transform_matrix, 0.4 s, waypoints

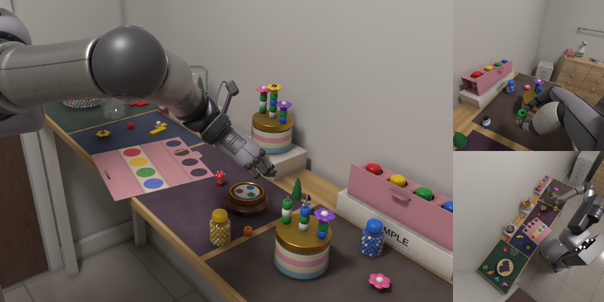R 510 -226 142, 60 12 -79, 20 -98 0, 5, tips 13 27 104, 13 53 105, 6 37 55, -8 35 49. Base. Camera 151 -949 609, 31 82 -47, 94 -35 1
matrix: 0.774 0.203 0.600 0.510 0.162 -0.979 0.122 -0.226 0.612 0.003 -0.791 0.142; gripper: 0.005; thumb: 0.013 0.027 0.104; index: 0.013 0.053 0.105; middle: 0.006 0.037 0.055; ring: -0.008 0.035 0.049
base: 0.000 0.000 0.000

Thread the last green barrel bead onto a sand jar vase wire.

matrix: 0.779 0.124 0.614 0.495 0.098 -0.992 0.076 -0.348 0.619 0.001 -0.785 0.184; gripper: 0.000; thumb: 0.013 0.034 0.103; index: 0.014 0.047 0.104
